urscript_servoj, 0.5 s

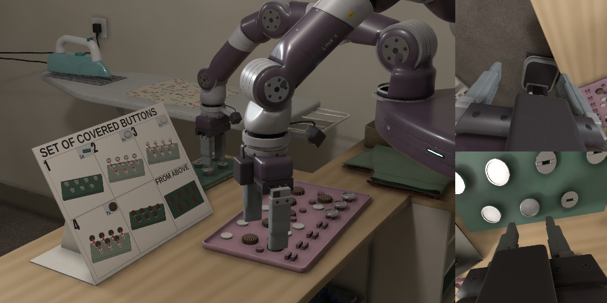R joints 56 76 4 57 0 43 -1, 354 -629 853, -1 0 -100, -82 -57 0, 47. L joints 0 41 8 82 0 49 0, 535 190 1039, 0 0 -100, 0 -100 0, 94. Torso joints 796. Base. Camera 910 1104 1503, -31 -89 -33, -95 33 0
servoj([0.9805, 1.3268, 0.0624, 0.9994, -0.0055, 0.7528, -0.0179]) # right
rq_move(127) # right
servoj([0.0070, 0.7159, 0.1434, 1.4321, 0.0004, 0.8508, -0.0073]) # left
rq_move(0) # left
set_torso([0.796])
set_base([0.000, 0.000, 0.0000])

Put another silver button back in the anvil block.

servoj([0.9680, 0.9461, 0.2474, 1.6080, -0.0061, 0.3499, -0.0409]) # right
servoj([0.0057, 0.7007, 0.1815, 1.4075, 0.0002, 0.8521, -0.0059]) # left
set_torso([0.797])
set_base([0.000, 0.000, 0.0003])
